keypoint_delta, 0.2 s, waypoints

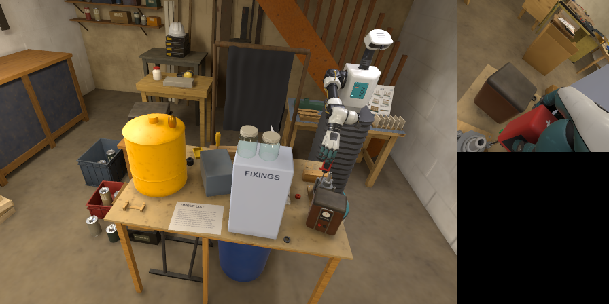R 546 732 1024, -4 100 1, -29 0 -96, 34, tips 24 23 124, 20 73 125, 4 71 125, -12 63 120, -28 68 109. Base. Camera 1038, 3 57 82, 100 -5 0

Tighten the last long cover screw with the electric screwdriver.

R500505501495501486504500515t497537486i500475492m501487495r500499500l500500500 B500500500
